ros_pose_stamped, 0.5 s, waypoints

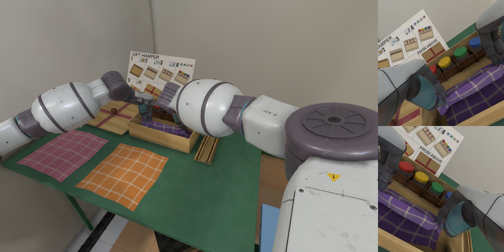R 939 21 873, 6 -2 -100, 99 -9 7, 0, tips 20 58 150, 30 69 154, 6 65 152. L 953 204 877, 7 -1 -100, -99 9 -7, 0, tips 20 -49 154, 30 -64 155, 6 -62 155. Base. Camera 312 -190 1376, 77 22 -60, 29 -96 1
right_pose: {position: {x: 0.9390, y: 0.0212, z: 0.8726}, orientation: {x: 0.738, y: 0.674, z: 0.019, w: 0.027}}
right_gripper: {position: 0.0000}
right_thumb: {thumb_x: 0.0205, thumb_y: 0.0579, thumb_z: 0.1497}
right_index: {index_x: 0.0303, index_y: 0.0693, index_z: 0.1543}
right_middle: {middle_x: 0.0059, middle_y: 0.0648, middle_z: 0.1519}
left_pose: {position: {x: 0.9527, y: 0.2041, z: 0.8768}, orientation: {x: -0.674, y: 0.738, z: -0.025, w: 0.022}}
left_gripper: {position: 0.0000}
left_thumb: {thumb_x: 0.0199, thumb_y: -0.0485, thumb_z: 0.1539}
left_index: {index_x: 0.0297, index_y: -0.0644, index_z: 0.1553}
left_middle: {middle_x: 0.0055, middle_y: -0.0618, middle_z: 0.1554}
base: {forward: 0.0000, left: 0.0000, turn_left: 0.000}

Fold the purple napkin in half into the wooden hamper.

right_pose: {position: {x: 0.9438, y: 0.0207, z: 0.8537}, orientation: {x: 0.738, y: 0.674, z: 0.019, w: 0.027}}
right_thumb: {thumb_x: 0.0246, thumb_y: 0.0729, thumb_z: 0.1433}
right_index: {index_x: 0.0292, index_y: 0.0524, index_z: 0.1472}
right_middle: {middle_x: 0.0063, middle_y: 0.0616, middle_z: 0.1502}
left_pose: {position: {x: 0.9502, y: 0.2043, z: 0.8576}, orientation: {x: -0.674, y: 0.738, z: -0.024, w: 0.021}}
left_thumb: {thumb_x: 0.0244, thumb_y: -0.0792, thumb_z: 0.1410}
left_index: {index_x: 0.0285, index_y: -0.0452, index_z: 0.1472}
left_middle: {middle_x: 0.0067, middle_y: -0.0515, middle_z: 0.1499}
base: {forward: 0.0001, left: 0.0000, turn_left: 0.000}
